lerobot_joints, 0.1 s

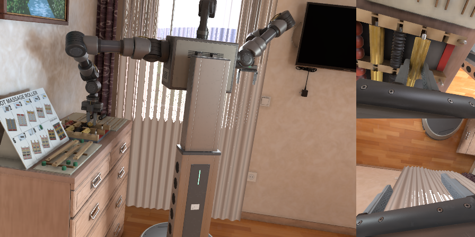R joints -12 132 2 133 -51 21 146, 344 -451 347, 0 0 -100, 0 100 0, 110. L joints 64 95 -109 121 -48 -19 -93, 211 542 65, 0 0 -100, -36 -93 0, 27. Torso joints 893. Base. Camera -1693 612 601, 93 -28 -24, -26 -96 11
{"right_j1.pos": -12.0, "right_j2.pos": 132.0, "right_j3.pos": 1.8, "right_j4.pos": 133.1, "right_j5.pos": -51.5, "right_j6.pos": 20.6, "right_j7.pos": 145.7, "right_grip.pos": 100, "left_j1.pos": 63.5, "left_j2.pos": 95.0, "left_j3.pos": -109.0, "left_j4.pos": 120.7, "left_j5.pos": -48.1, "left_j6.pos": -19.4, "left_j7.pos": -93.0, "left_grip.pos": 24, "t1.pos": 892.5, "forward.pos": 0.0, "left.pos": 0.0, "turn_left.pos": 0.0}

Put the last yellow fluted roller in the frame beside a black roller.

{"right_j1.pos": -12.1, "right_j2.pos": 132.0, "right_j3.pos": 1.8, "right_j4.pos": 133.0, "right_j5.pos": -51.4, "right_j6.pos": 20.6, "right_j7.pos": 145.7, "right_grip.pos": 100, "left_j1.pos": 63.4, "left_j2.pos": 94.7, "left_j3.pos": -109.2, "left_j4.pos": 120.6, "left_j5.pos": -47.9, "left_j6.pos": -19.5, "left_j7.pos": -93.0, "left_grip.pos": 0, "t1.pos": 892.5, "forward.pos": 0.0, "left.pos": 0.0, "turn_left.pos": 0.0}
